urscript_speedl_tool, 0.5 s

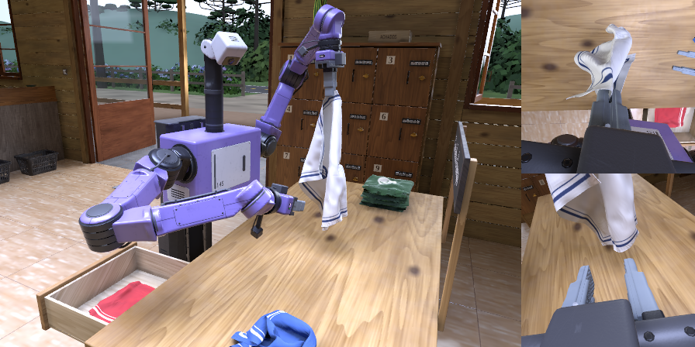R 103 379 964, 56 35 76, 80 0 -59, 37. L 219 82 1156, 8 99 -7, -62 0 -79, 2. Base. Camera 1414, 1 29 96, 100 -2 0

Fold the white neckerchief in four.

speedl(in_tool([0.000, 0.000, 0.000, 0.00, 0.00, 0.00]), a=5) # right
rq_move(154) # right
speedl(in_tool([0.000, 0.000, 0.000, 0.00, 0.00, 0.00]), a=5) # left
rq_move(255) # left
set_base([0.000, 0.000, 0.000])
